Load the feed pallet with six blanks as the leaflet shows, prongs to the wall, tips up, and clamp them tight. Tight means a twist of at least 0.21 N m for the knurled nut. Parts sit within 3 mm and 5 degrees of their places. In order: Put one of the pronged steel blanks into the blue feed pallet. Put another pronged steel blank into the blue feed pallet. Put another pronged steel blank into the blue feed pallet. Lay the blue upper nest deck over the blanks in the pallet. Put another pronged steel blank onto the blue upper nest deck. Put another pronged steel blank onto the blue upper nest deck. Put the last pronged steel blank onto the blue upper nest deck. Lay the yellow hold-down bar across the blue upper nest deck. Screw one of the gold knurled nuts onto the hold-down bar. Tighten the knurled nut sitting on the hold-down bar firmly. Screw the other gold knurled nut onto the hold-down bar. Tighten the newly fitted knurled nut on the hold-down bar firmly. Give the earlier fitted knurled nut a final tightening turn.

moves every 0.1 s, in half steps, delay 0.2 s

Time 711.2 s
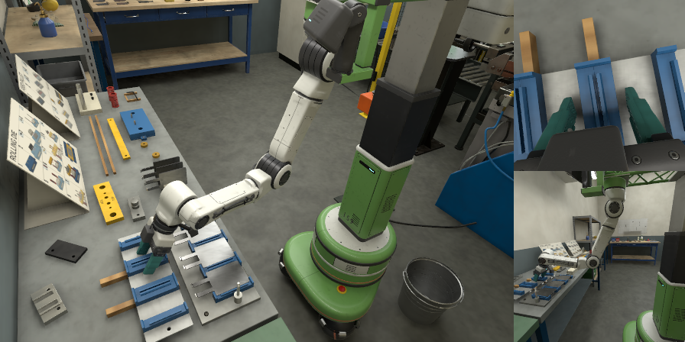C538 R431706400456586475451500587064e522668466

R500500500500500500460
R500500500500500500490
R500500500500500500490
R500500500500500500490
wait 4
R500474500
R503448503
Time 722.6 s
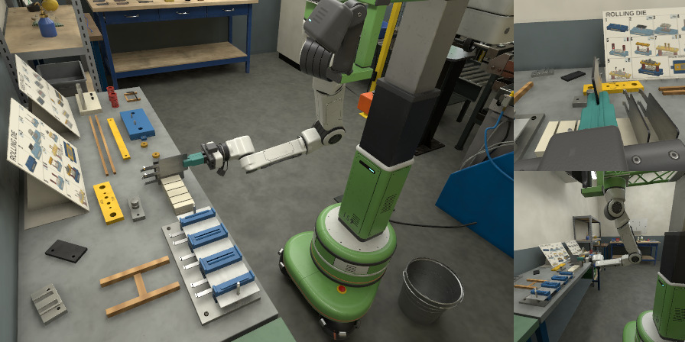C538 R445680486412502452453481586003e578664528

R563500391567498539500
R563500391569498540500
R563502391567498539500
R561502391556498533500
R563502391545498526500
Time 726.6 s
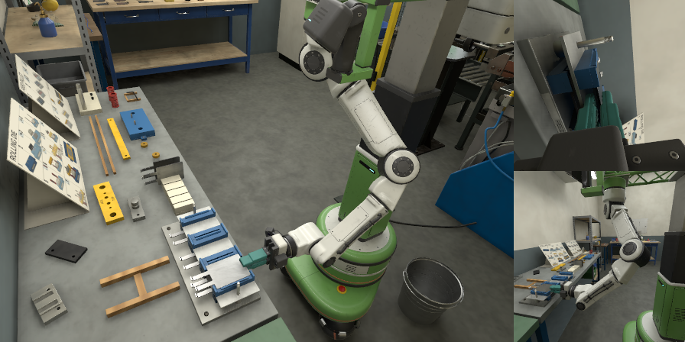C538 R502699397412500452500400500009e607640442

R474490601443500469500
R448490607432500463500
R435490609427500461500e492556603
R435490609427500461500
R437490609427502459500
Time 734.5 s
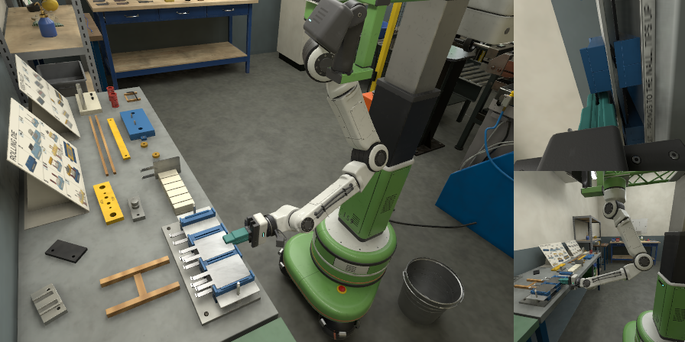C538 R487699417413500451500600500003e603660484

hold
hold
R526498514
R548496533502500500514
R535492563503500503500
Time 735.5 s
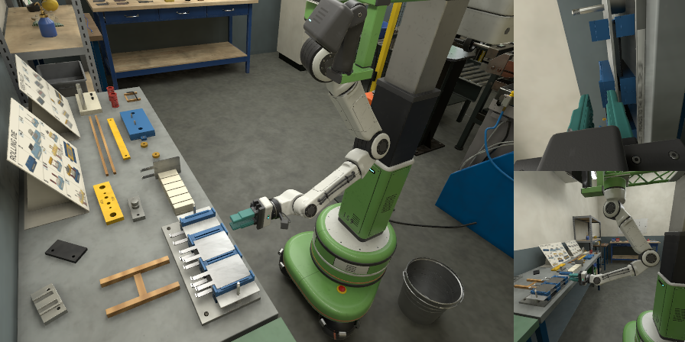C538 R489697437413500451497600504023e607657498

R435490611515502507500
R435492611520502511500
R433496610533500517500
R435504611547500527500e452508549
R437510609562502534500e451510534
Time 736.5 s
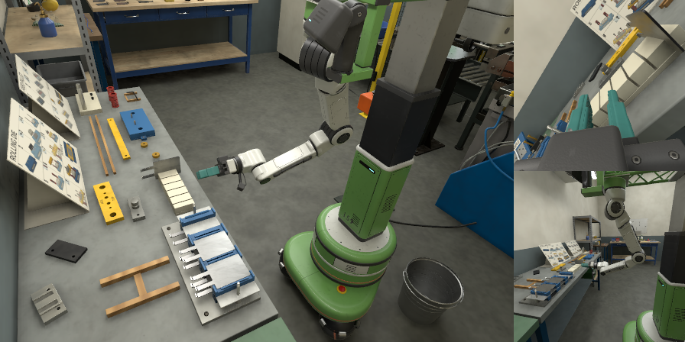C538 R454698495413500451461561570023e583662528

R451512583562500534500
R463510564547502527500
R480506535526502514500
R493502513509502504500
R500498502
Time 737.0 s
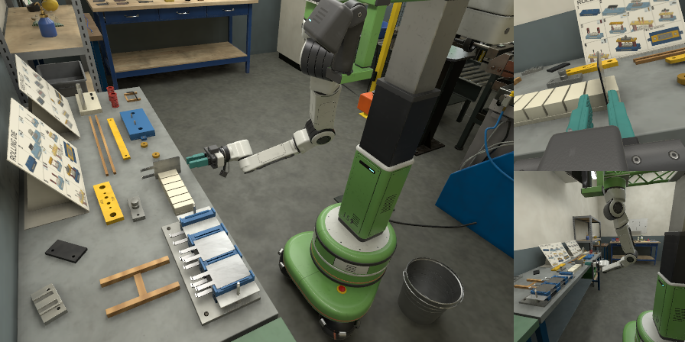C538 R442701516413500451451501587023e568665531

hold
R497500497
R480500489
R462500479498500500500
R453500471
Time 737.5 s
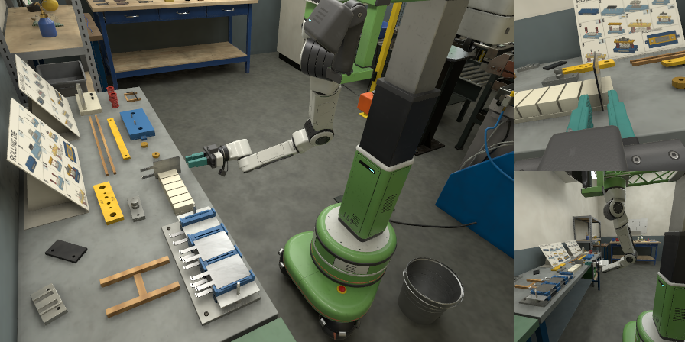C538 R441701516412500452452499588023e567665530

R457498474
R473498484500500498500
hold
hold
R500500500500500500477
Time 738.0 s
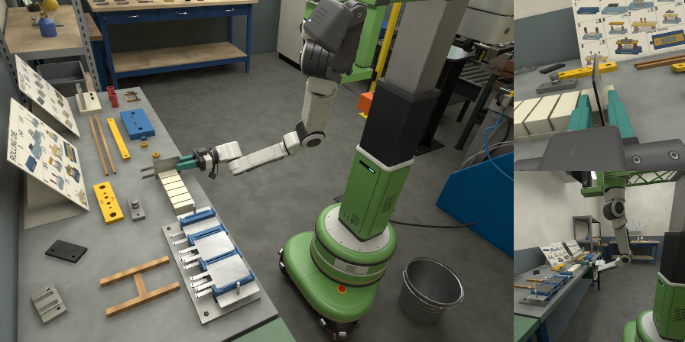C538 R431701510413500452452500587023e559667529

R500500500
hold
hold
hold
hold
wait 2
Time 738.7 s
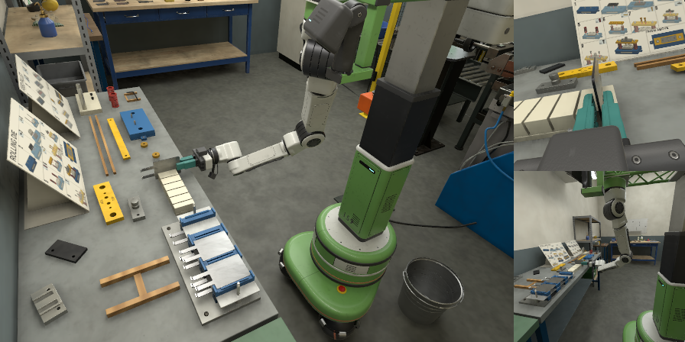C538 R431701510413500452452500587007e559667529

hold
hold
R500468500
R500434500
R503410497496500499500
R509404488487500495500
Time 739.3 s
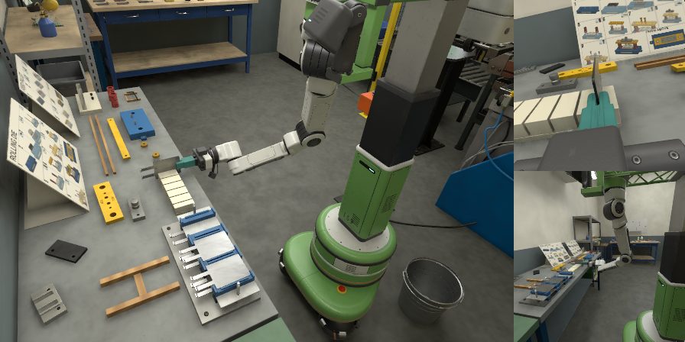C538 R431699510413501452452501587003e560667530

R525424460465500484500
R541452433441500471500
R549478415426500463500
R552492411423500460500
R553500409421498458500
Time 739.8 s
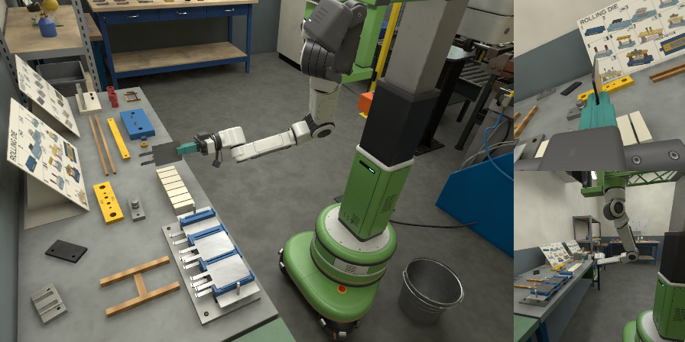C538 R436680503412501452454528584003e569661537

R553502409423498459500
R556502402427500461500
R562502393434500467500
R565502389448498474500
R565502389463498482500
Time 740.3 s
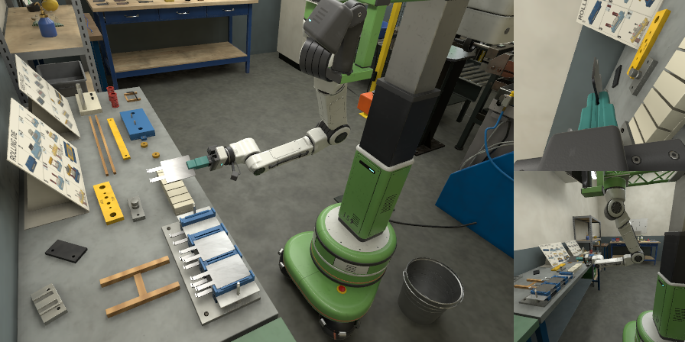C538 R451679478412501452478588542003e582663527

R566502387472498486500
R566506387476498489500
R559530400478498489500
R549554419481498492500
R529570451491500496500e500502463
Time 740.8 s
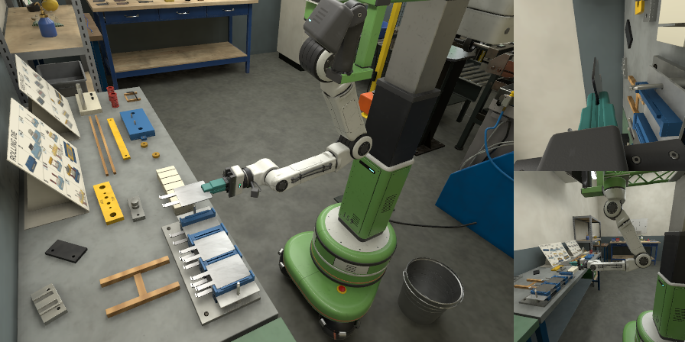C538 R468681449413500452496600508003e597662505

R512570482e487508483
R500544498e486508499
Re493504505
hold
hold
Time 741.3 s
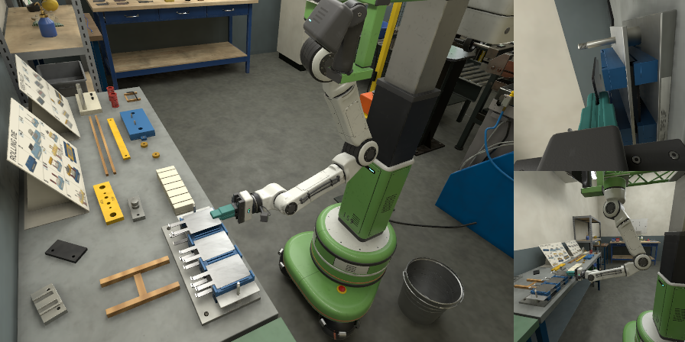C538 R475696438413500452500600500003e598663496

R502506502498498502500
R502512502
R502514502
R500510500
R500508500
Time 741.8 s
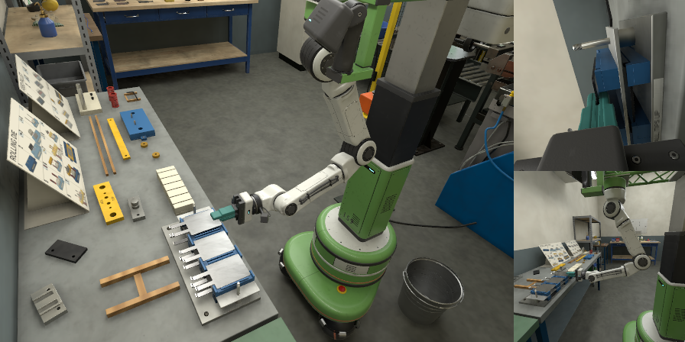C538 R475697438413500451500600500003e597663498

hold
hold
R502500500500500500510
R502500500500500500507
hold
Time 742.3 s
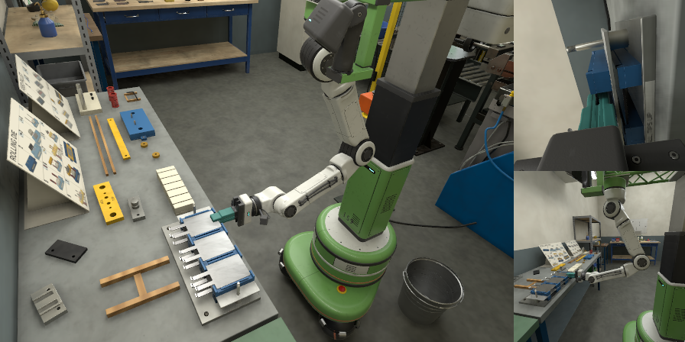C538 R475699438413500451500600500003e596664498

hold
hold
hold
hold
hold
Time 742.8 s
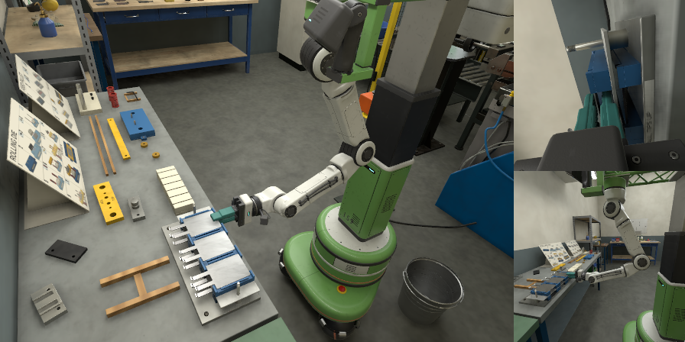C538 R475699438413500451500600500009e596664498

R525498516
R551492528500500500524
R562466518508500500500
R551438499522498501500
R519424480543490501500
R486424468559480501500
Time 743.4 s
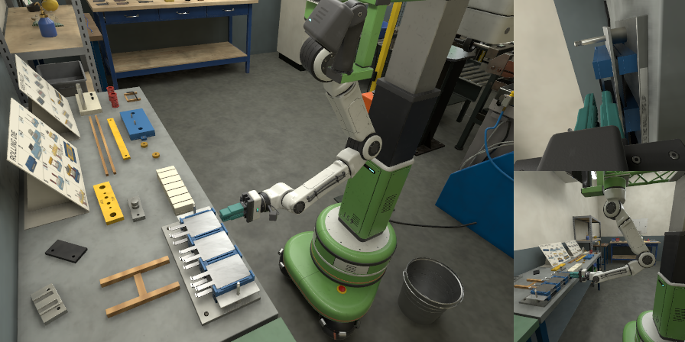C538 R483696442413501451500600502009e604659501

R457444472570472499500
R442470483574466498500
R433484487576462498500
R431488489576460498500e341566526
R431490489577462496500
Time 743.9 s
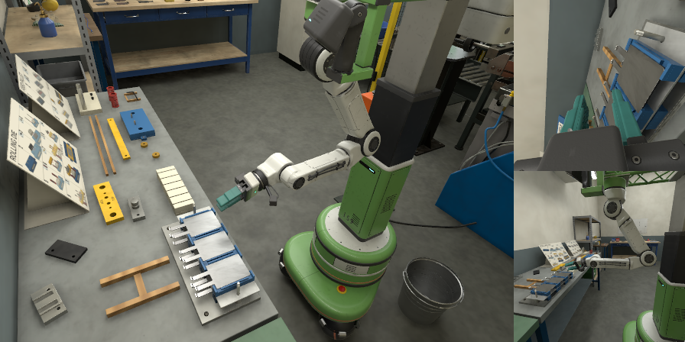C538 R479681436423530443494585552033e598661508

R432492493577462494500
R431492495577460494500
R433490499577460496500
R442490502566468496500
R456492503552476497500
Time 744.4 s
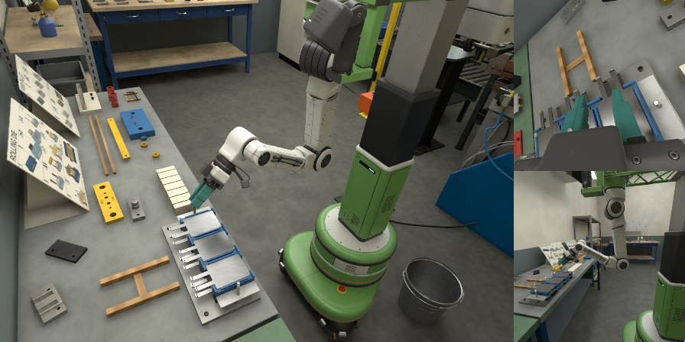C538 R460678433444568453468534588033e558675499

R475496503531486499500
hold
R500500500502500498500
R500500500
hold
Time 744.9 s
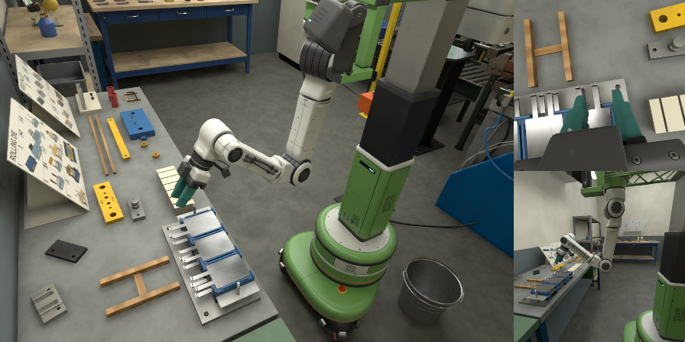C538 R450676433452583473451500587033e541675480

hold
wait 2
Re505500495
hold
Re506500491
hold
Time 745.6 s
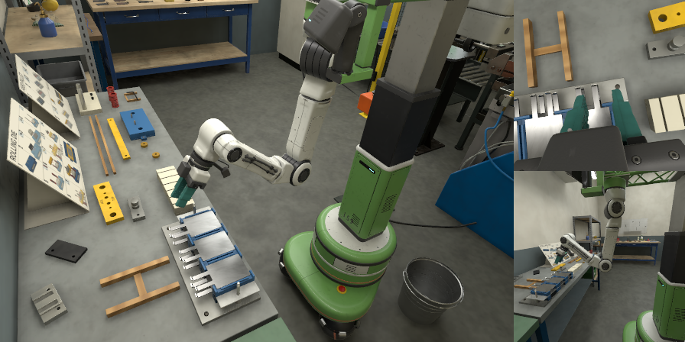C538 R450676434452584473451500587033e541675480

Re506500489
hold
Re507498485
Re508498483
Re511498480
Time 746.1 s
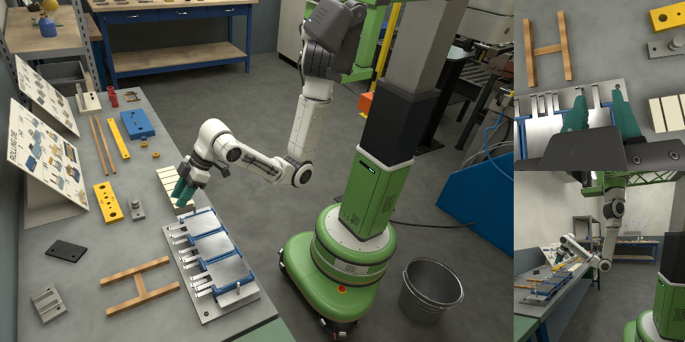C538 R450676433453584473451500587033e542674477

Re511498478
Re512496472
Re514494466
Re518492457
R500498502e522488447
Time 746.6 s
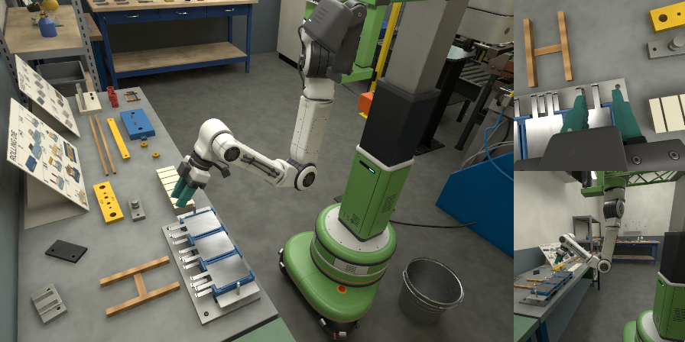C538 R450676433453584473451500587033e544674472

Re524482438
Re524476429
R500500500e525472424
Re522466421
Re520460420
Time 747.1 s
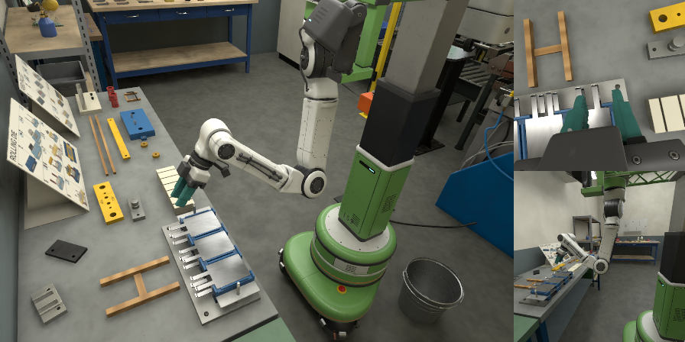C538 R450676434453584473451501587033e550670457

Re518454420
Re513450421
Re508446424
Re506442428
Re501438429
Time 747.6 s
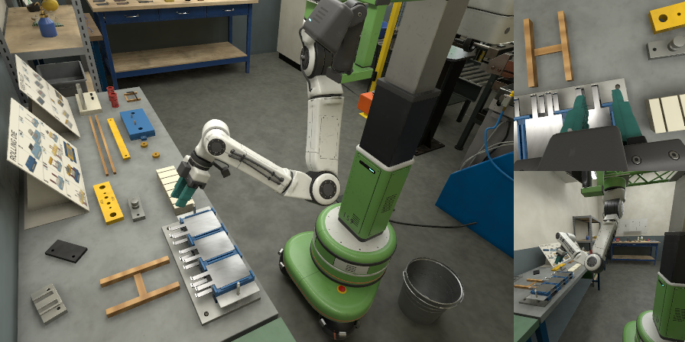C538 R450676433453584473451501587033e554659437

Re499434432
Re494430435
Re493438447
hold
hold
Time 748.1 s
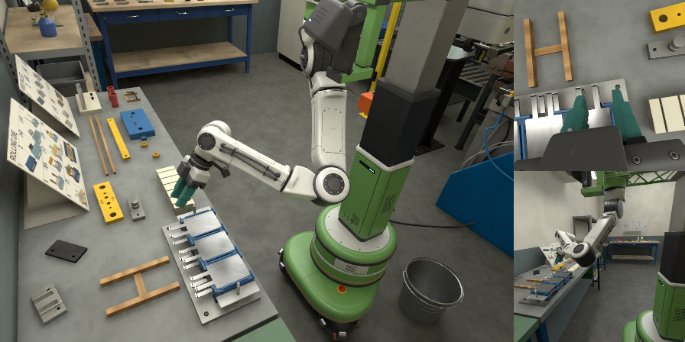C538 R450676433453584473451501587033e554642418

hold
R500500500
hold
B501498500
B503492500
B507482500
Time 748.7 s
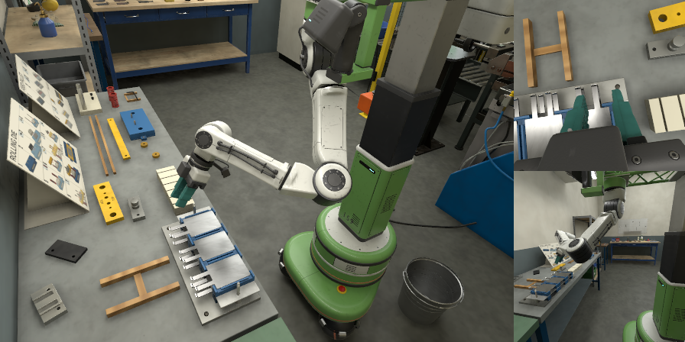C538 R450676433453584473451500587033e553638415

B512471500
B516461500
B519453500
B521447500
B522442500
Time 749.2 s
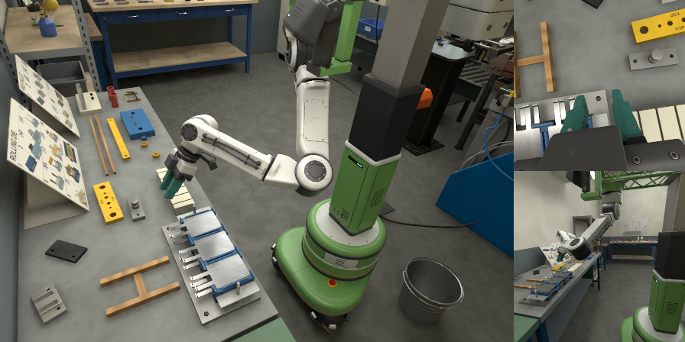C538 R438676443453584473451500587033e543638424

B524440500
B524440500
B523442500
B521447500
B518454500
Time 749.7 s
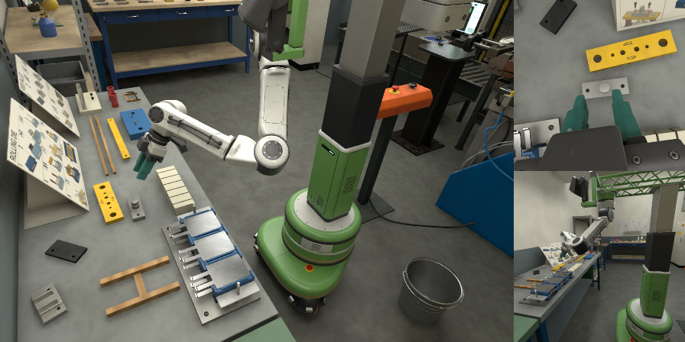C538 R411676465453584473451500587033e517638444

B515462500
B511472500
B507483500
hold
hold
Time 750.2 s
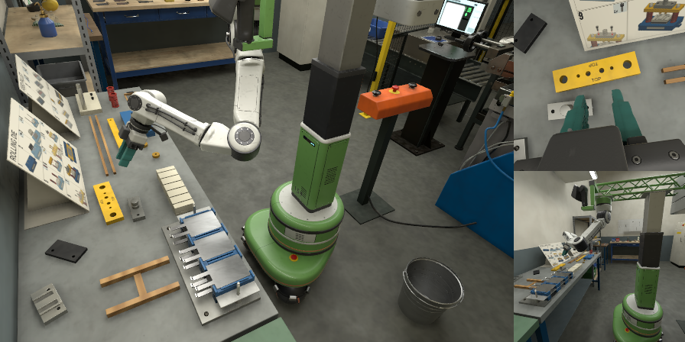C538 R394676479453584473451501587033e498638460

hold
hold
hold
hold
R490500526497518493500 B500500500
R478500554495536485500
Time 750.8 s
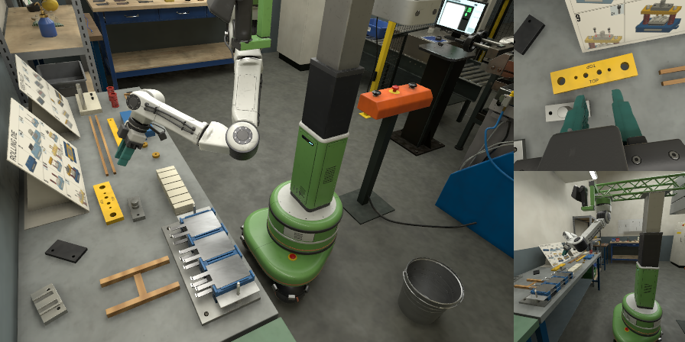C538 R393676479453584473451501587033e496638461

R468502581495552478500
R465502595493564474500
R463502604492570472500e387452492
R461502604492570472500e378452504
R463504602494570472500e379458518
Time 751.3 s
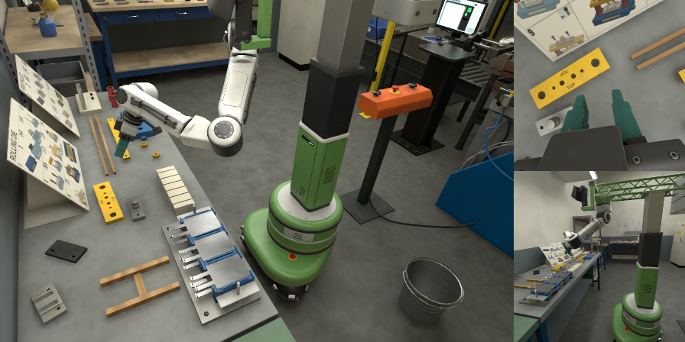C538 R387677494458590485485509598033e481632458

R464506601494570472500e380464533
R466516599494570472500e383470546
R467532595494568472500
R469554585493566474500
R473570574493562476500
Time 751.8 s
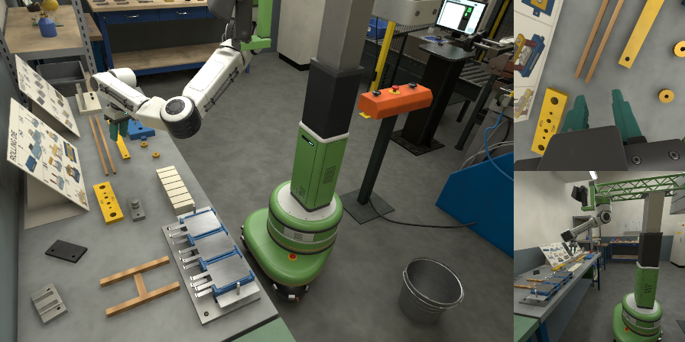C538 R377679521479598500550511586033e449621464

R482570555494548480500
R490556535497532487500
R495532515499516496500
R499512506500506500500
hold
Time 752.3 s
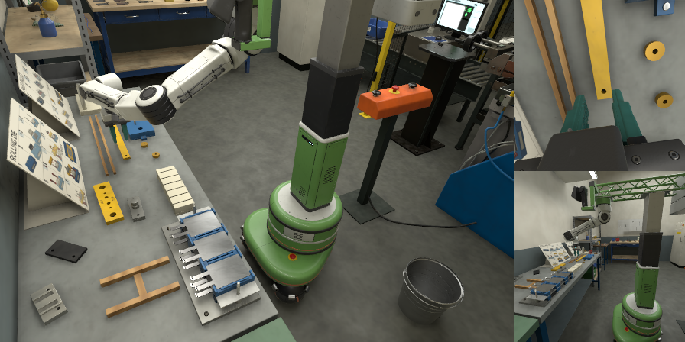C538 R371695538500600500585500552033e430623482

hold
R487502524
R472504551e465496546
R460508579e450494571
R451510592e443496590
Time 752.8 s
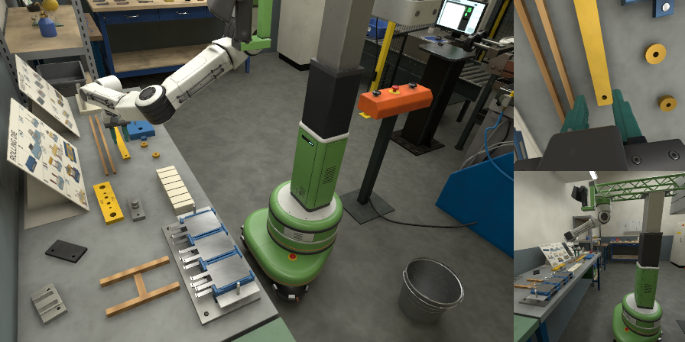C538 R370696541500600500587500550033e428624484

R448514599e447498603
R450516596e454498605
R464530570
R478546542
R490546516
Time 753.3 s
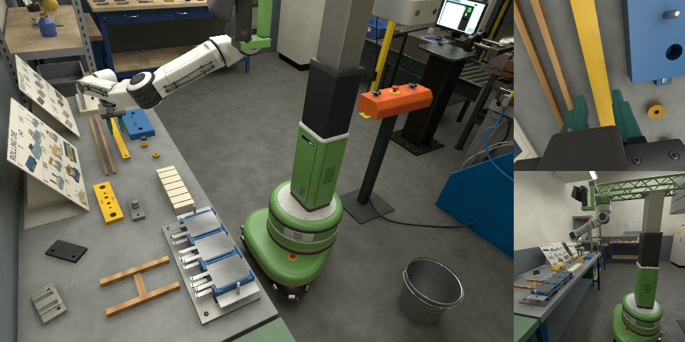C538 R357700564500600500587500550033e415622508

R497538505
R500532500
R500526500
R500516500
R500506498
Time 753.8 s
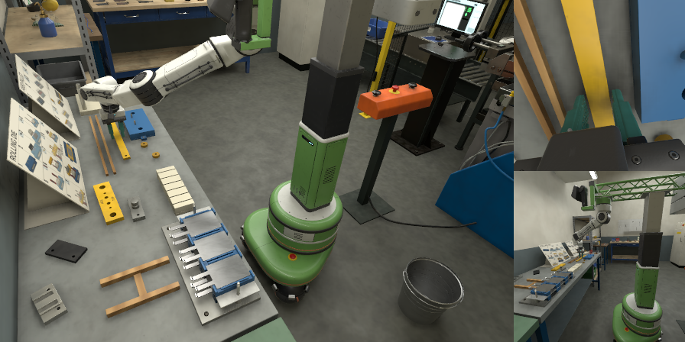C538 R354710570500600500587500550033e414626518

hold
hold
R500498500500500500467
hold
hold
hold
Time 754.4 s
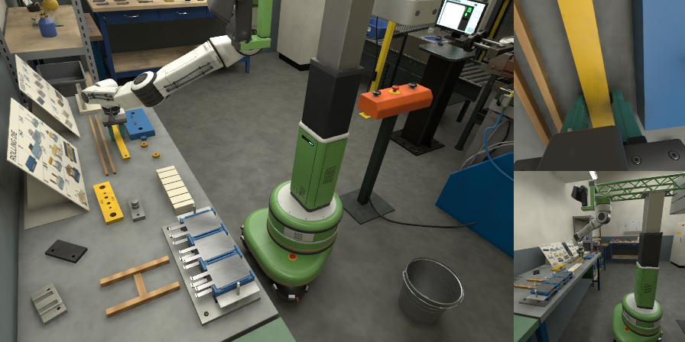C538 R354713569500600500587500550033e414628519

hold
hold
hold
hold
R500466500
R500428500
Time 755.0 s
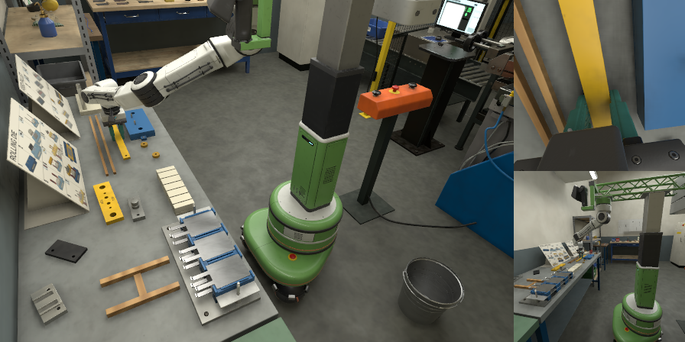C538 R354712569500600500587500550028e414627519

R498392500e483450464
R502376498e482442461
R516374483e491446447
R531388460e507458430
R552430430e531480406
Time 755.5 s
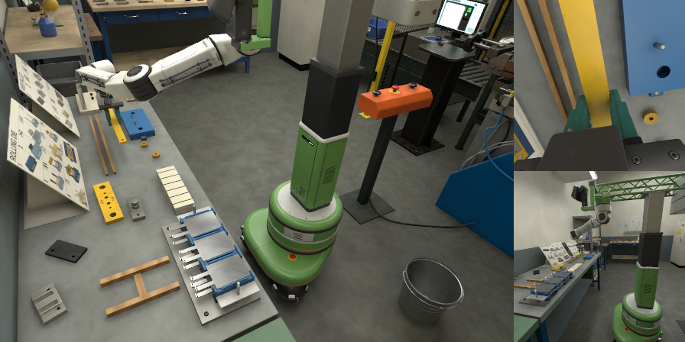C538 R355690569499600500587501550028e412619512

R571470409e552500393
R584494398e567510390
R584498398e576510396
R584500396e585508402
R584500396e592504408
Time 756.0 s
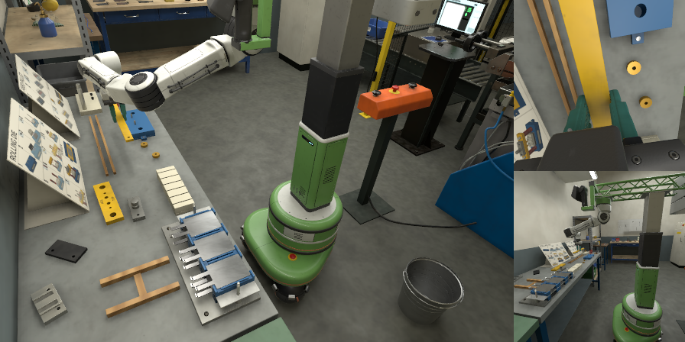C538 R371678548499600500587501550028e422615487

R584498396e599500413
R584500396e604498420
R582500395e610494428
R582500395e617488436
R582498395e621484445
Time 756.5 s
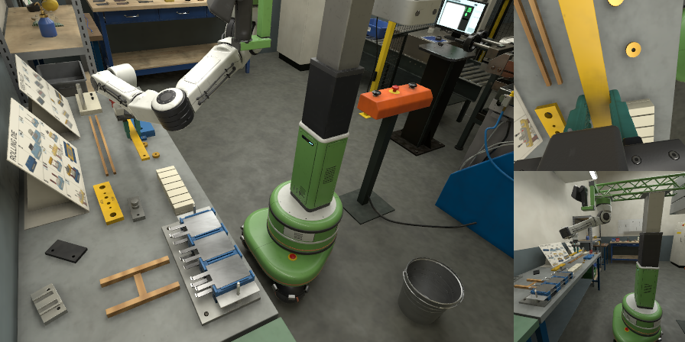C538 R393678521499600500587501550028e447616463

R584500398e625482452
R582500397e627478462
R582498397e629476473
R582498397e627472483
R582500397e627472491
